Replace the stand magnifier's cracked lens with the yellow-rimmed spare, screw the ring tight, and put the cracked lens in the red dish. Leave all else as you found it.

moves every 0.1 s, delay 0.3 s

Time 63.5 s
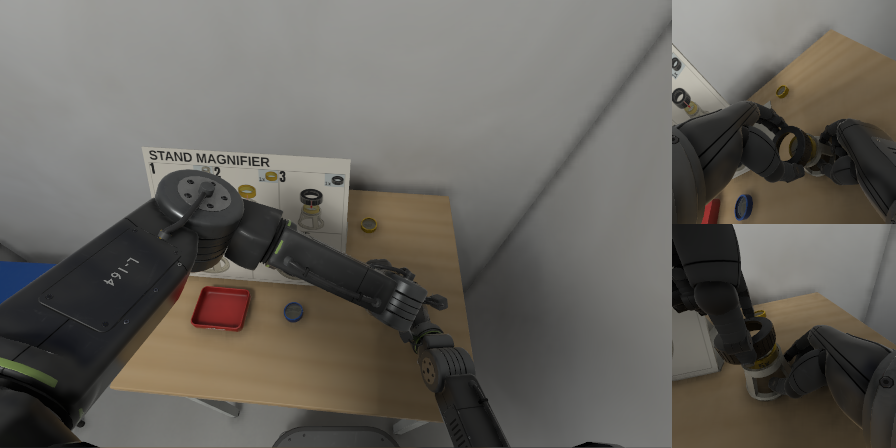C554 R528672321434564540551499586010t513523605i513555605m505536563r492534556l482533550e559623213 L519655320500600500511500401050t512492604i520429606m505429605r492464547l482465542e456574308 E500554

R520483513495500492500e509501510 L470508479499515501500
R518481525491500486500e506506525 L473510481499520500500e475497502
R516480533489500482500t500498500i500503500e511508538 L475511483499523500500e469504499
R512481538488500479500t500492500i500508500e513508549 L476512482500523500500e464509497
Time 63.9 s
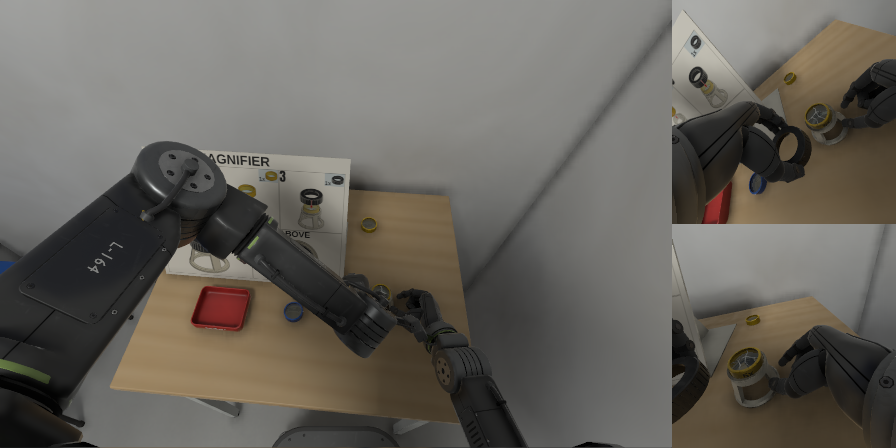C554 R533669321435565540551499586010t513523605i513555605m505536563r492534556l482532550e563622212 L508656313500600501508501400050t512492604i520429606m505429605r492464547l482465542e452569310 E500554

R507482539488498479500t500487500i500513500 L476512482500523500500e461512494
R500485538491493480500t500484500i499516500 L477512482500524500500e460512492
R494488537493487482500 L477512483500524500500e459510491
R488491535495482484500i500506500 L477512483500524500500e461510489
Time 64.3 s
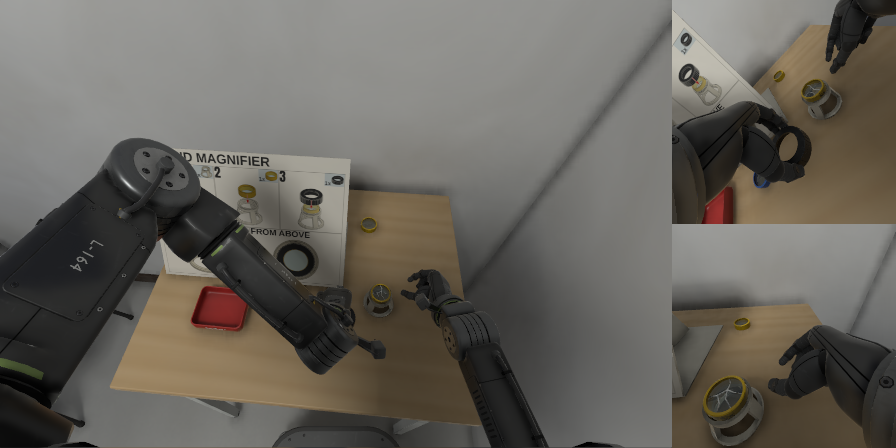C554 R539664330446578531551500586015t513520605i513558605m505536563r492534556l482532550e566624222 L500659307500600500485500401050t512492604i520429606m505429605r492464547l482465542e443569310 E500554

R485493534496480485500 L477512483500524500500e460508488
R482494534497479485500 L477512482500524500500e462508486
R481494534497479485500 L477513483500523499500e462506485
R480494534497479485500 L480513486500519499500e468506486
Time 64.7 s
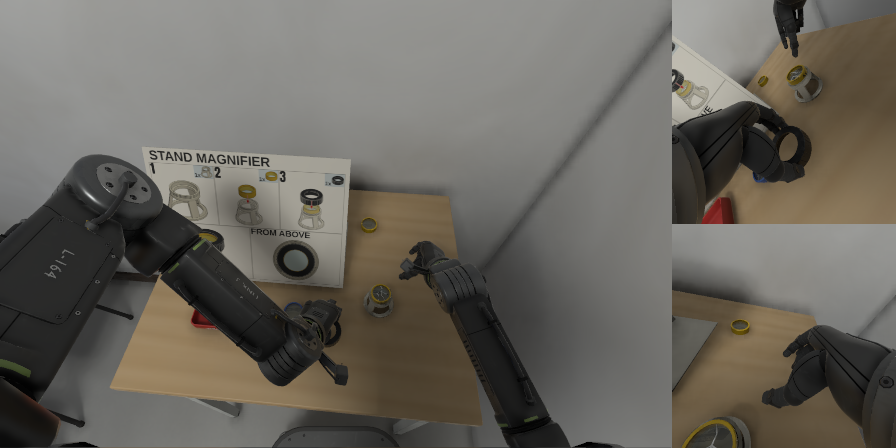C554 R539660341461590519541498591038t512505605i512574605m505536563r492534556l482532550e569624239 L493663302500600500460500408050t512492604i520429606m505429605r492464547l482465542e431573307 E500554

R480495533496479485500 L485514489500515499500e476508487
R480496533497479486500 L491514493500509500500e484511489
R481496533497479486500 L495514496t501476496i499511499m500512498e490513490
R481497532499478488500 L498511497t500491500i499504500m500505500e492512491
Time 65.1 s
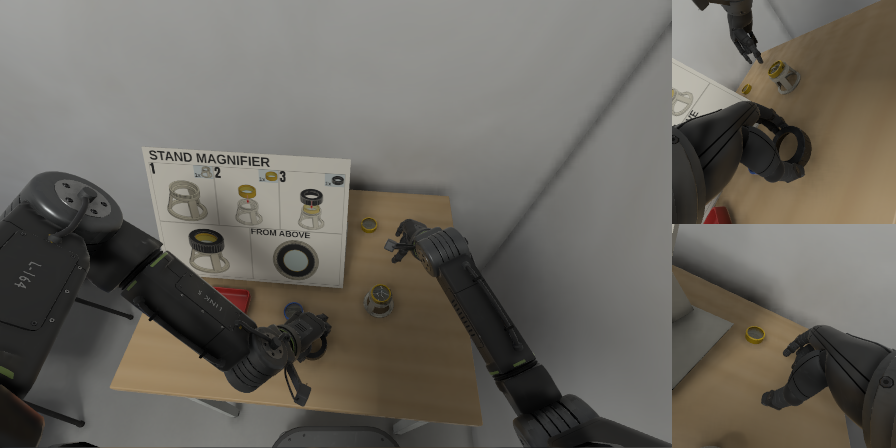C554 R532659353476597507516497599039t512504605i513574605m505536563r492534556l482532550e570620260 L486668296500600500437500423050t512492604i520429606m505429605r492464547l482465542e418576302 E500554

R482497530500477490500 Lt500501500i500499500m500499500e493509492
R483499529501476493500 Lt500501500i500499500
R484499528502476494500 L500500499t500501500i500498500m500498500
R485500526502477495500 Lt500501500i500498500m500498500
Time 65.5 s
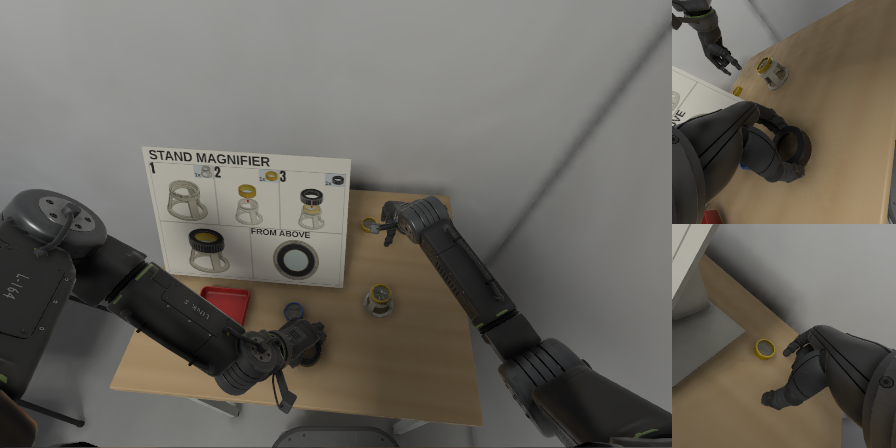C554 R527658362488599500495499600039t512504605i513574605m505536563r492534556l482532550e568616271 L484672295500600500432500426051t512492604i520429605m505428606r492464547l482465542e415579299 E500554

R487500524502479495500 Lt500505500i500495500m500495500r500500501l500500501
R490500516501485496500 Lt500507500i500493500m500493500r500501503l500501503
R495499509 Lt500505500i500496500m500496500r500503504l501502503
Li500499500m500499500r500501505l500501503
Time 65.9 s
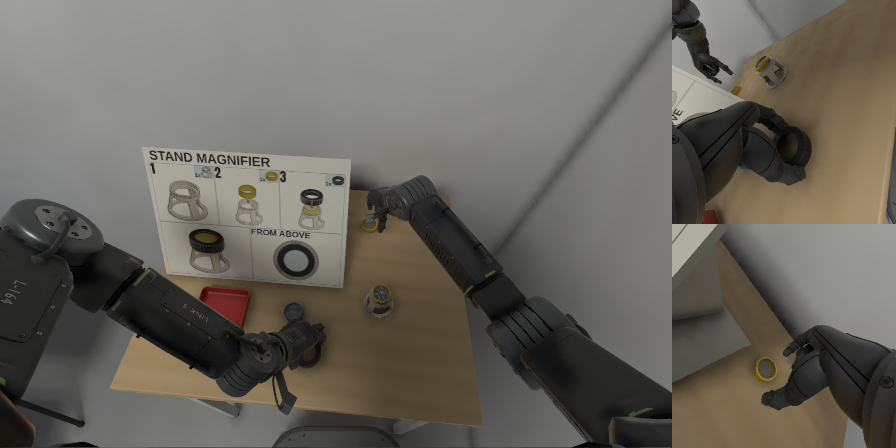C554 R521659373497600499466500594039t512504605i513574605m505536563r492534556l482532550e563607285 L484673295500600500432500426057t512495604i520426606m505425606r492464547l482465542e414580298 E500554

R500498500501499500500 Li500501500
Lt500499500r500500502l500500501
R500499499 Lr500500502l500500501
L501496499l500500501
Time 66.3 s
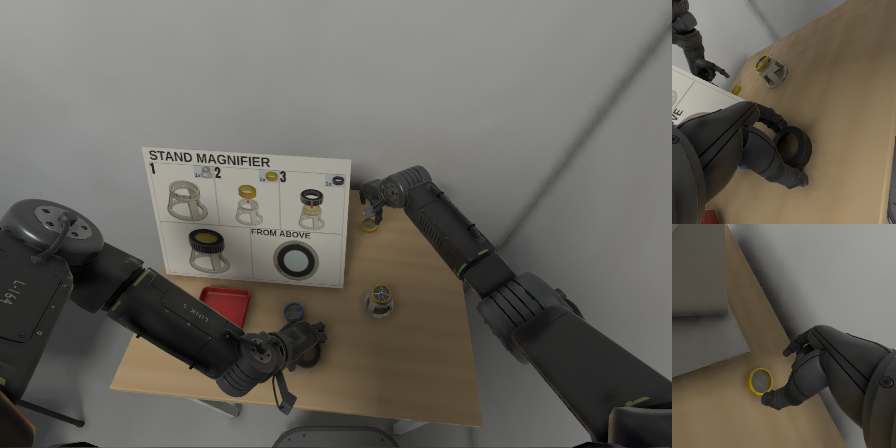C554 R520659376500600499457501590039t512504605i513574605m505536563r492534556l482532550e562605288 L484672295500600500432500426068t512501604i520421606m505420606r492466552l482466546e414580298 E500554

L501488499r500500502l500500501e491497497
L505481502t500495500i500504500m500504500l501501503e488496496
L512476508e489498495
L523474516t500495500i500504500m500504500e498500499
L535474524t500497500i500501500e512498508
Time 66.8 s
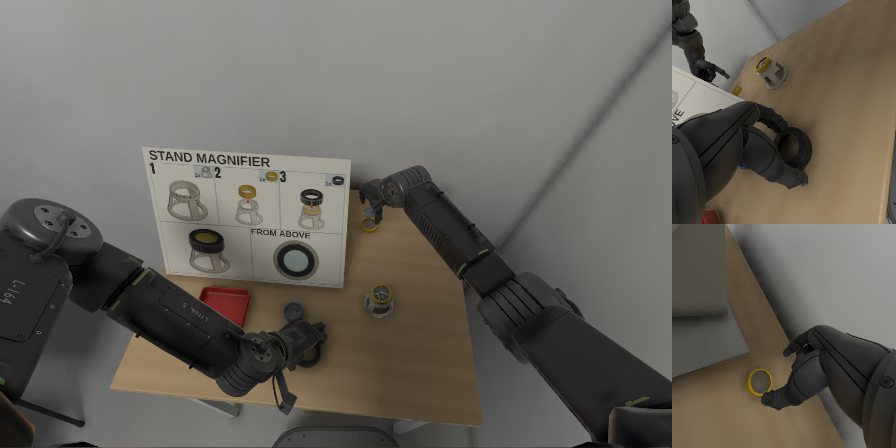C554 R520659376500600500456500590039t512504605i513574605m505536563r492534556l482532550e562605288 L484671295500600500432500426067t512500604i520421606m505421606r492466554l482466548e414580298 E500554

L543475529t501484499i500507500m500508499r500500499l500500499e526493517
L548475532t500499500i500499500m500501500r500500501l500499500e536488522
L550477533t500503500i500500499m501500500e542485523
L552480534502500501500i500499500m500498500r500500501l500500501e547487521
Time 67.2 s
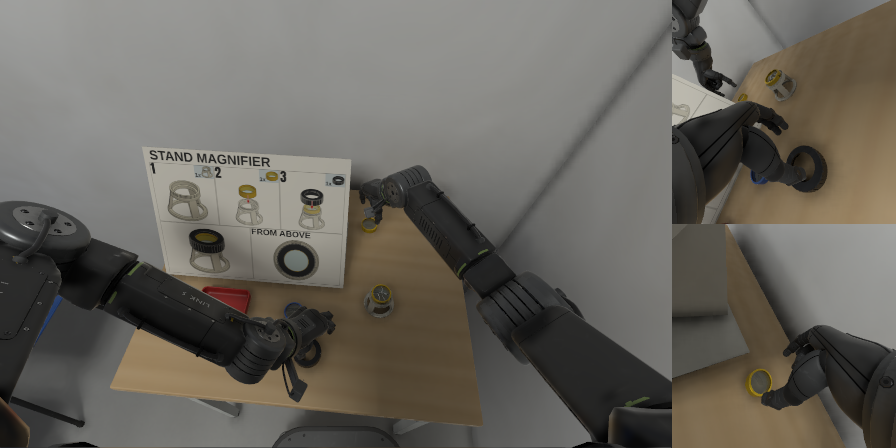C554 R520659376500600500456500590039t512504605i513574605m505536563r492534556l482532550e562605288 L492663301500600500432500426055t512494604i520426606m505426606r492466555l482467550e415579299 E500554

L552486533504500501500e549491517
L551491532506500502500e547502510
L545496529506500502500e540509504
L536498523506500502500e532509501
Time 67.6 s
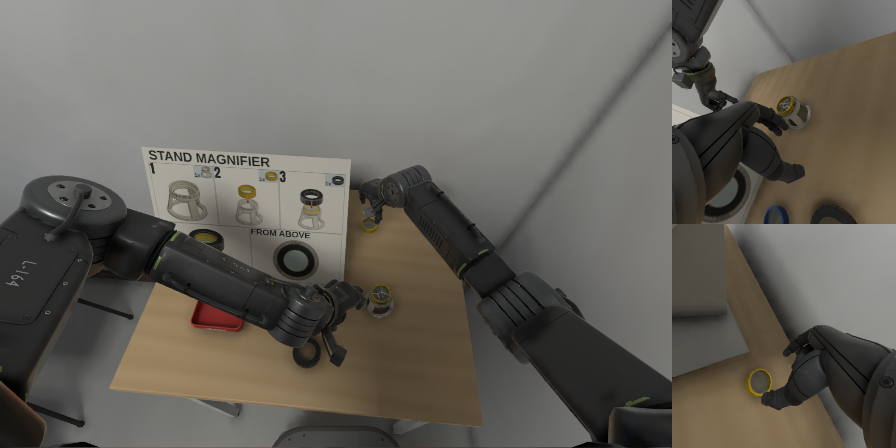C554 R520659376500600500456500590039t512504605i513574605m505536563r492534556l482532550e561605288 L505657310499600500432500426053t512493604i520427605m505427605r492466556l482467550e424576304 E500554

L524499516e523507500
L513500508503500501500e513504499
hold
hold
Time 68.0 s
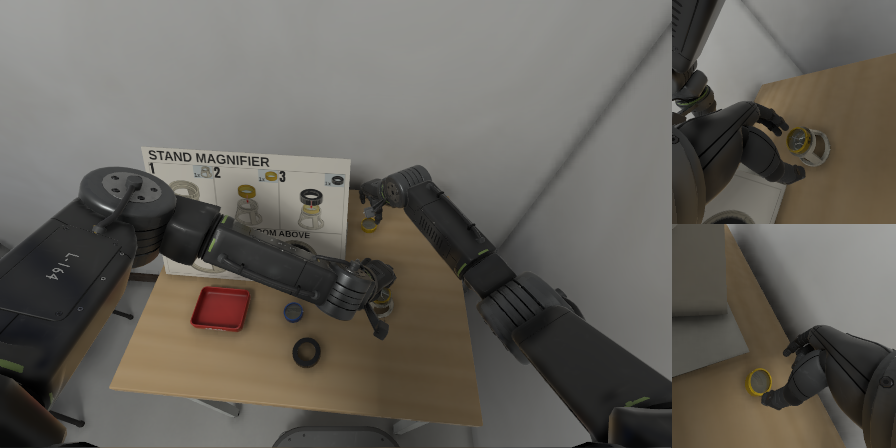C554 R520659376500600500456500590039t512504605i513574605m505536563r492534556l482532550e561605288 L520655320497600506432502426054t512494604i520428606m505427605r492466556l482467550e438576307 E500554

hold
hold
hold
L499505499
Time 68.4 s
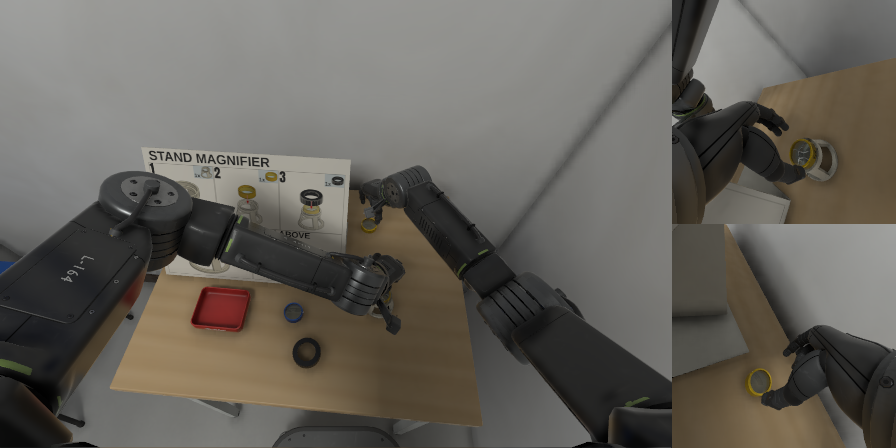C554 R520659376500600500456500590039t512504605i513574605m505536563r492534556l482532550e561605288 L523655322496600508432503427053t512494604i520428606m505427605r492466556l482467550e442578307 E500554

L498510500
L498514500
L498515500t500497500i500501500m500503500e499514494
L499514499t500491500i500507500m500508500
L499513499t500495500i500511500m500510500
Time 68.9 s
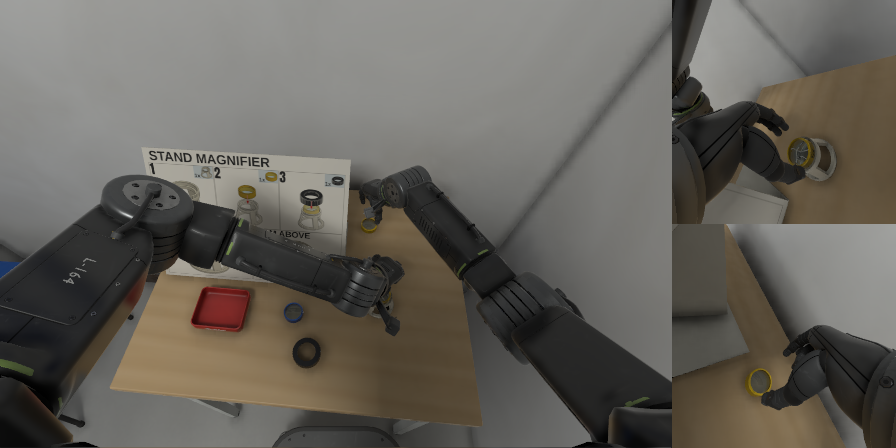C554 R520659376500600500456500590039t512504605i513574605m505536563r492534556l482532550e561605288 L523657322496600508432503427054t512494604i520428606m505427605r492466556l482467550e442579306 E500554

L499509499t500496500i500506500m500505500
Lt500496500i500504500m500504500
Lt501493499i500504499m500503499r500500499l500500499
Lt502477495i499513497m500511497r500500498l500500498
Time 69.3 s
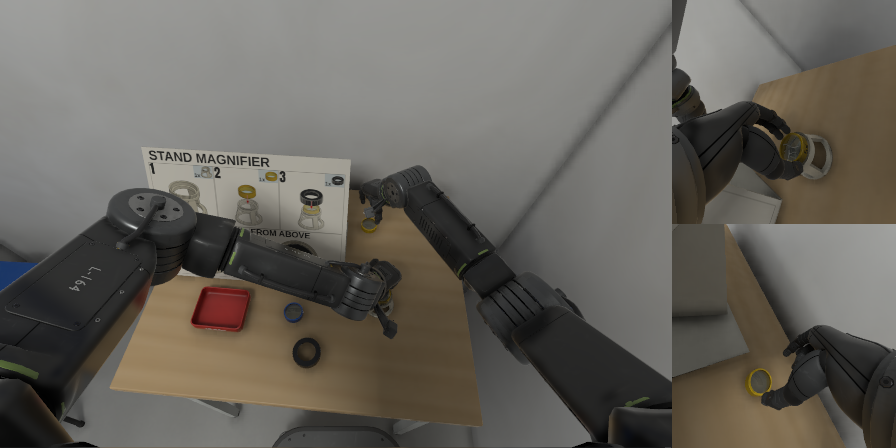C554 R520659376500600500456500590039t512504605i513574605m505536563r492534556l482532550e561605288 L523662323496600508432503427040t512488605i520436606m505436605r492466556l482467550e442583305 E500554

Lt504463487i498520494m500519493r500500497
Lt504462486i498521494m500519493l501500498
Lt504464487m499520493r500500498l501500498
Lt504469490i498518496m499517495r500500498
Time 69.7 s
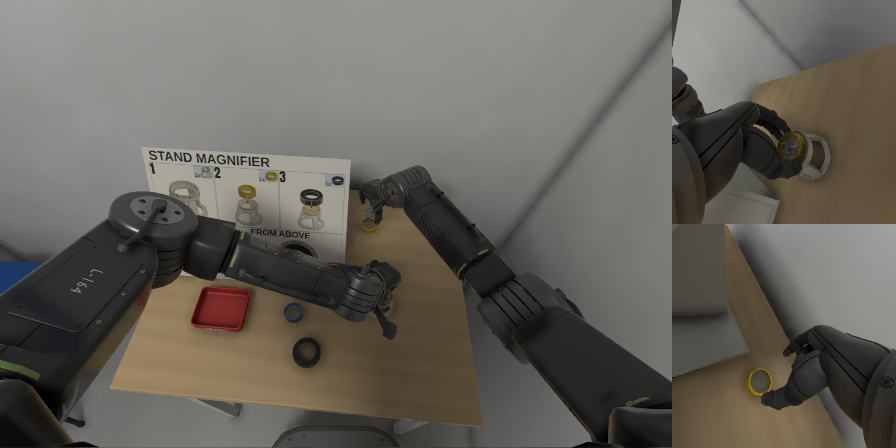C554 R520659376500600500456500590039t512504605i513574605m505536563r492534556l482532550e561605288 L523662323496600508432503427035t512485604i520438605m505437605r492466554l482467549e442583304 E500554

L499499499t503477494i498514497m500512496r500500498l500500498
L499494499t502484497i498510498m501508498r500500498l500500498
L498488499t502488498i498508499m500506498r500500498
L497481500500500499500t502491499i499506499m500505499r500500498l500499498
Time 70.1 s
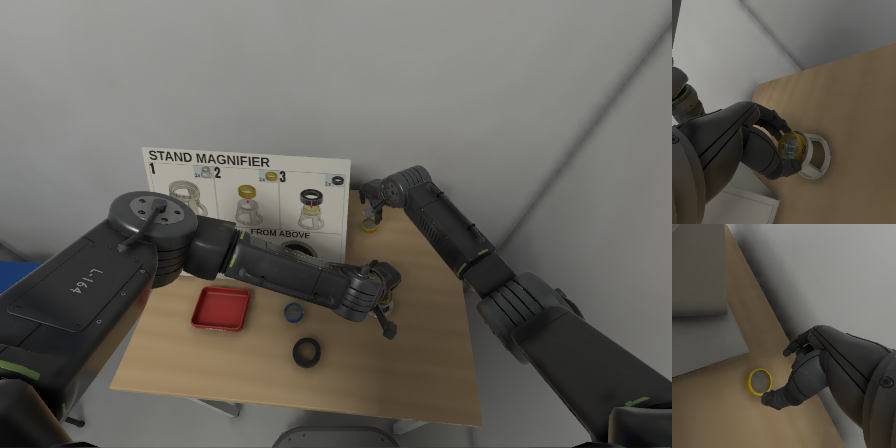C554 R520659376500600500456500590039t512504605i513574605m505536563r492534556l482532550e561605288 L523662323496600508432503427034t512485604i521438605m504438605r492466552l483467547e442583304 E500554

L487479499498498498500t501499500i500502500m500501500
L470483498494495496500t500497500r499499500l500499500e467486502
L451489498493491496500t500491499i499504499m500503499r499499501l500500502e452488496
L437495497494488497500t501484497i499507498m500506498l500500501e443491490
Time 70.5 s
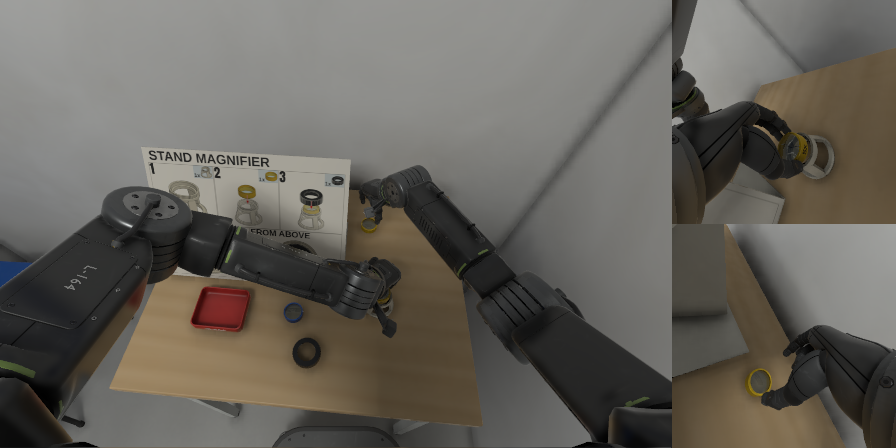C554 R520659376500600500456500590039t512504605i513574605m505536563r492534556l482532550e561605288 L522658323497600508432504426037t513488605i520438605m505438605r492466549l482466544e439581305 E500554

L430499496496486498500t501478495i499511498m500509497r500499499e440495483
L427502495498485499500t502476494i499512498m500510497l500499498e440496478
L426504494499485500500r500499498e441495474
L426505494500485500500t502479495r500499498e444495470
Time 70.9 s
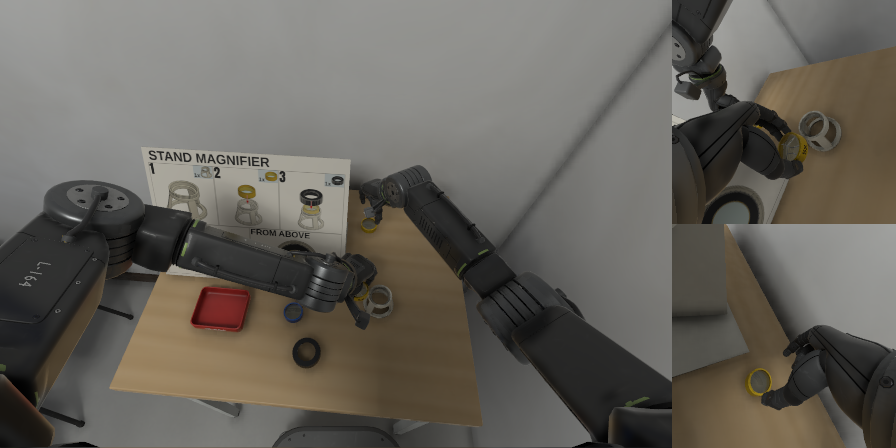C554 R520659376500600500456500590039t512504605i513574605m505536563r492534556l482532550e561605288 L508655322500600502440501420036t513487604i520438605m505438605r491466550l482466545e428578304 E500554

L427506495500485500500t501482497i498511498m500509498l500500499e446493467
L427506495500485500500t501485497i498509498m500507498e449492464
L426505495500486501500t501487498i498507499m500506499e452490462
L426505494500486501500t501490499i499506499m500504499e456488461
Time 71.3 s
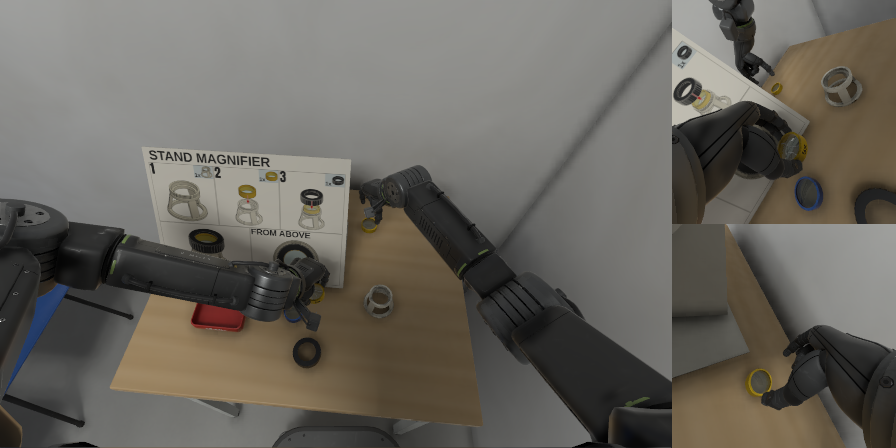C554 R520659376500600500456500590039t512504605i513574605m505536563r492534556l482532550e562605288 L485656321501600501454501411035t513486604i521438606m505438605r491464548l482465544e409577296 E500554

L427505494499486501500t501492499i499505499
L429505495500485500500m500504499
L436504496500487500500t501489499
L446503496500489500500t501485498i499507499m500506499
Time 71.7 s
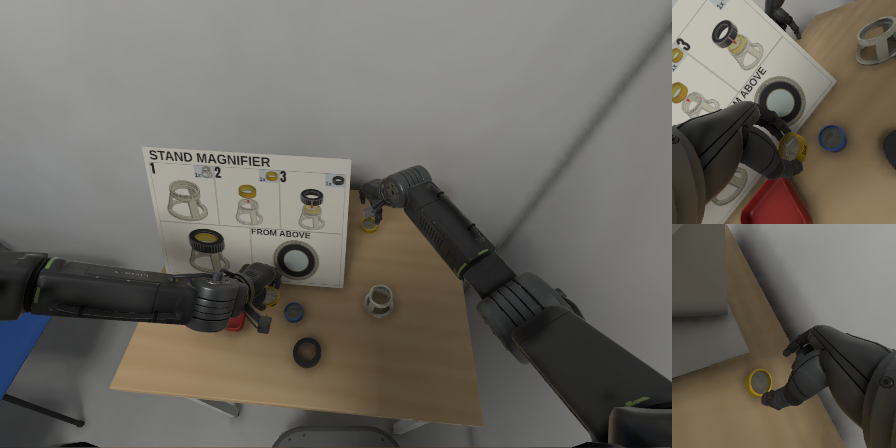C554 R520659376500600500456500590039t512504605i513574605m505536563r492534556l482532550e562605288 L458658319500600501470501405036t513487605i520438606m505438605r492464547l481465543e390573281 E500554

L462502497500492501500t502483497i499509499m500507498
L478501498
Lt501485497i499508498
Lt501488498i499507498m500506498
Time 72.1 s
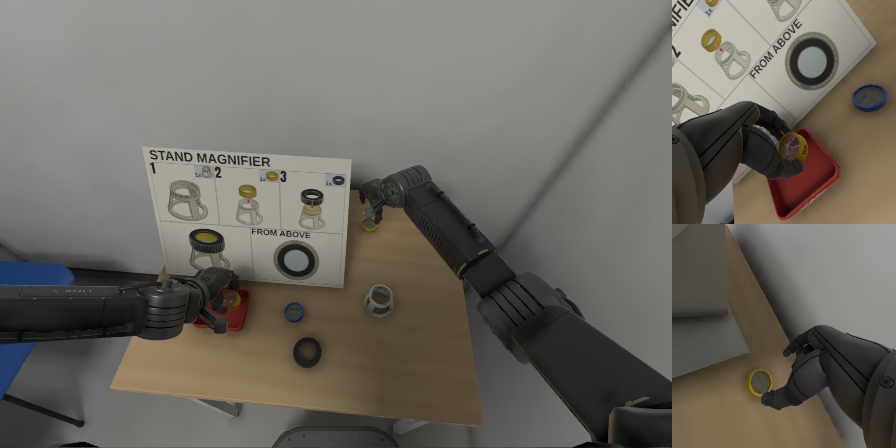C554 R520659376500600500456500590039t512504605i513574605m505536563r492534556l482532550e562605288 L442659318501600501481501402036t513486605i520438606m505438606r492464547l481465543e382570272 E500554

Lt501490499i499506499m500505499
Lt501489498
Lt501484497i499508499m500506498
hold
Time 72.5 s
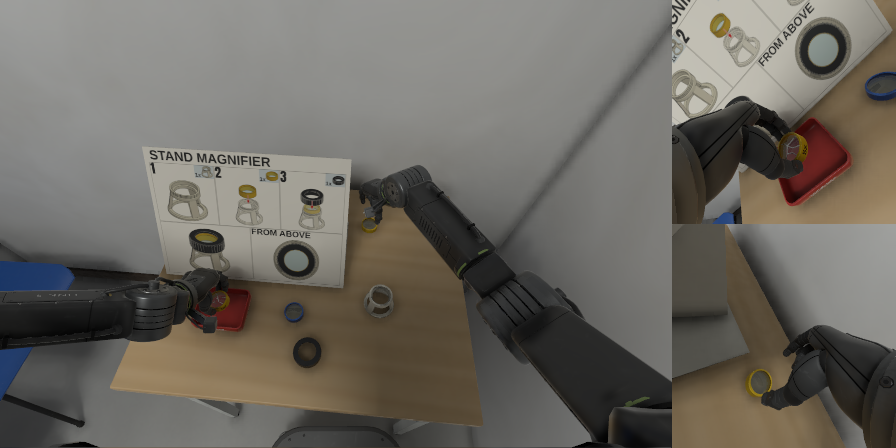C554 R520659376500600500456500590039t512504605i513574605m505536563r492534556l482532550e562605288 L437660318500600501484501401036t513487605i520438605m505438605r492464547l481465543e380569268 E500554

L502499499t501486497
L503499499
Lt500487498
hold
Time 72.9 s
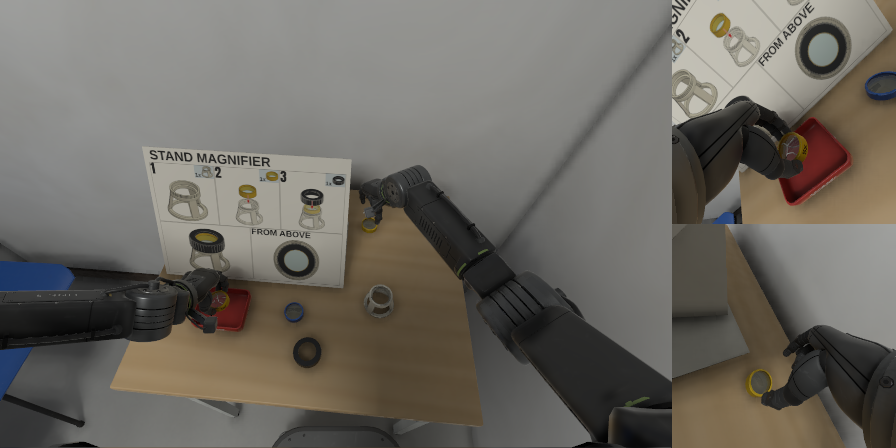C554 R520659376500600500456500590039t512504605i513574605m505536563r492534556l482532550e562605288 L438660318500600501484501401036t513486604i520438606m505438605r492464547l481465543e380569268 E500554

Lt501485497i499508498
hold
hold
L499509498t502483497i499509498m500507498e503502505
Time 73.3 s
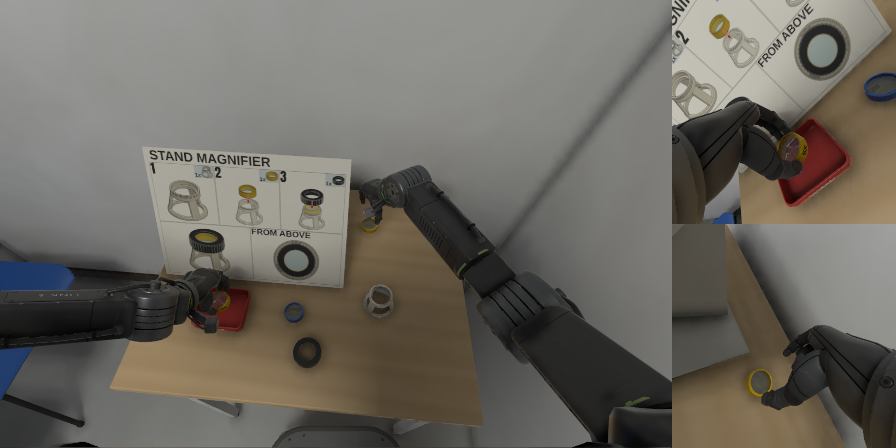C554 R520659376500600500456500590039t512504605i513574605m505536563r492534556l482532550e562605288 L438660318500600501484501401036t512487604i520438606m505438605r492464547l481465543e380569269 E500554

L498518498499499500500t502481496i499510498m500508497
L497524498
L497524499m500508498
L498521499
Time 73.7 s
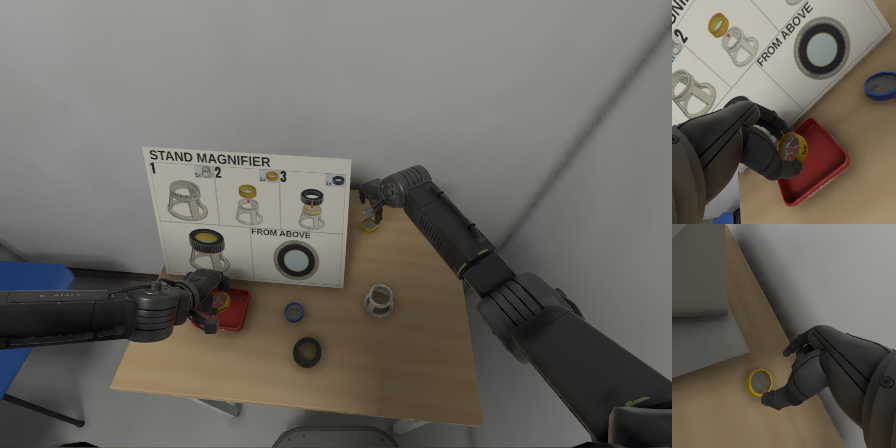C554 R520659376500600500456500590039t512504605i513574605m505536563r492534556l482532550e562605288 L438662318500600500484500401035t513486604i520438605m505438605r492464547l481465543e381570270 E500554

L500517499t501485498i499507499m500506499
L501511499t500495500i500503500m500502500
Lt500501500i500499500m500500499
Lt500501500i500499500m500499500
